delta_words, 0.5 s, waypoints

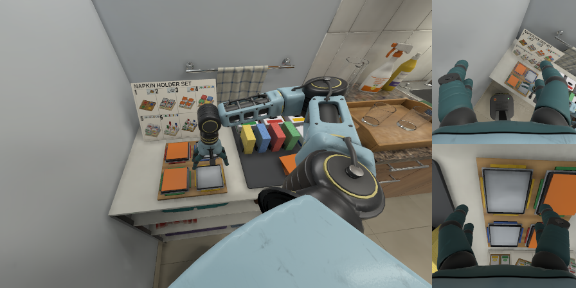R -24 489 333, -1 100 1, -99 -1 -15, 112, tips 19 -66 131, 19 65 131, -19 66 131, -19 -65 131. L -283 -108 195, -37 77 52, 77 -6 63, 112, tips 19 66 131, 19 -66 131, -19 -66 131, -19 66 131. Base. Head -41 49. Camera 601, 0 75 66, 100 0 0

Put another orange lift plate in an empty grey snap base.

R right 201 up 17 away 28 ccw 2 tipright 1i500499500m500500500r500501500 L right 0 tipaway 0 B500500500
